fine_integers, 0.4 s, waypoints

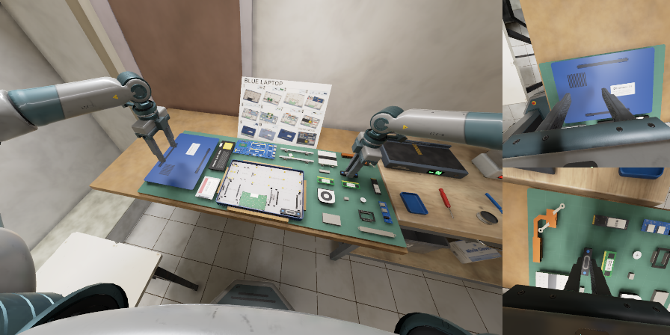R 616 -382 38, 0 0 -100, -99 14 0, 19. L 602 384 120, 0 0 -100, 99 -14 0, 76. Base. Camera 134 6 596, 65 5 -76, 8 -100 0
61635,-38182,3810,-20580,23713,32,1914,60153,38351,12012,-23699,-20596,-82,7622,0,0,0

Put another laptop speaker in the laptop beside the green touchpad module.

61359,-37519,6810,-20612,23748,88,1614,60153,38336,12020,-23701,-20599,-79,7623,-1,-2,4
